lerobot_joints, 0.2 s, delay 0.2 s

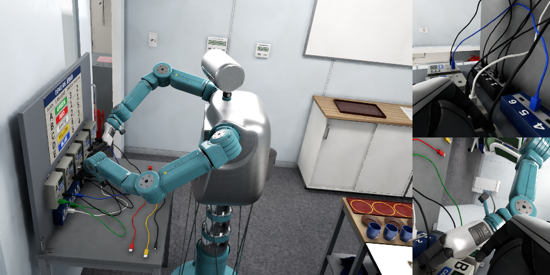R joints 107 17 -129 83 44 10 -6, 590 30 292, 76 32 -57, -39 92 0, 13, tips 15 27 124, 15 67 126, 7 44 74. L joints 61 23 -64 69 72 -37 -80, 640 71 183, 72 -2 -70, 8 99 6, 0, tips 17 -36 124, 16 -56 125, 7 -45 63. Torso joints 401. Base. Camera 165 1412 1138, -4 -89 -46, -99 -1 10
{"right_j1.pos": 107.4, "right_j2.pos": 17.2, "right_j3.pos": -128.9, "right_j4.pos": 83.0, "right_j5.pos": 43.9, "right_j6.pos": 9.7, "right_j7.pos": -5.8, "right_grip.pos": 14, "right_thumb_x.pos": 15.2, "right_thumb_y.pos": 26.9, "right_thumb_z.pos": 124.0, "right_index_x.pos": 15.3, "right_index_y.pos": 66.8, "right_index_z.pos": 125.6, "right_middle_x.pos": 6.7, "right_middle_y.pos": 43.7, "right_middle_z.pos": 74.0, "left_j1.pos": 60.6, "left_j2.pos": 23.0, "left_j3.pos": -64.0, "left_j4.pos": 69.2, "left_j5.pos": 71.8, "left_j6.pos": -36.7, "left_j7.pos": -79.7, "left_grip.pos": 0, "left_thumb_x.pos": 17.3, "left_thumb_y.pos": -35.7, "left_thumb_z.pos": 123.7, "left_index_x.pos": 16.3, "left_index_y.pos": -55.7, "left_index_z.pos": 125.0, "left_middle_x.pos": 6.8, "left_middle_y.pos": -45.0, "left_middle_z.pos": 62.6, "t1.pos": 400.7, "forward.pos": 0.0, "left.pos": 0.0, "turn_left.pos": 0.0}

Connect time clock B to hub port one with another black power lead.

{"right_j1.pos": 107.4, "right_j2.pos": 16.8, "right_j3.pos": -129.4, "right_j4.pos": 82.3, "right_j5.pos": 43.9, "right_j6.pos": 10.3, "right_j7.pos": -5.4, "right_grip.pos": 14, "right_thumb_x.pos": 15.1, "right_thumb_y.pos": 27.0, "right_thumb_z.pos": 124.0, "right_index_x.pos": 15.2, "right_index_y.pos": 67.6, "right_index_z.pos": 125.0, "right_middle_x.pos": 6.7, "right_middle_y.pos": 43.7, "right_middle_z.pos": 74.1, "left_j1.pos": 61.1, "left_j2.pos": 21.5, "left_j3.pos": -63.6, "left_j4.pos": 65.7, "left_j5.pos": 73.5, "left_j6.pos": -36.2, "left_j7.pos": -82.6, "left_grip.pos": 0, "left_thumb_x.pos": 17.7, "left_thumb_y.pos": -65.8, "left_thumb_z.pos": 109.6, "left_index_x.pos": 22.7, "left_index_y.pos": -25.4, "left_index_z.pos": 107.9, "left_middle_x.pos": 6.8, "left_middle_y.pos": -45.0, "left_middle_z.pos": 62.4, "t1.pos": 400.7, "forward.pos": 0.1, "left.pos": 0.0, "turn_left.pos": 0.0}
